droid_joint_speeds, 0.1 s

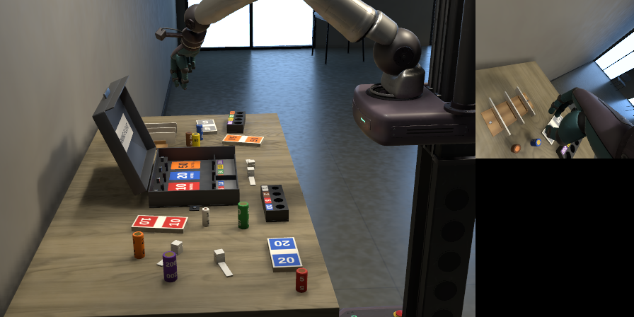R joints -1 53 -45 78 18 31 33, 608 -330 180, 0 1 -100, 40 -92 -1, 23, tips 15 27 125, 24 64 126, 6 66 126, -10 40 66, -22 39 59. Torso joints 757. Base. Camera 529 1523 671, -4 -93 -37, -100 5 -1

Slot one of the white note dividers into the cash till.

[0.18, 0.79, -0.27, -1.01, 0.09, 0.69, 0.99, 0.82, 0.000, 0.010, -0.010, -0.010, -0.022, -0.010, 0.000, -0.006, -0.010, 0.000, 0.000, 0.000, 0.000, 0.000, 0.000, 0.000, 0.000, 0.000, 0.00]
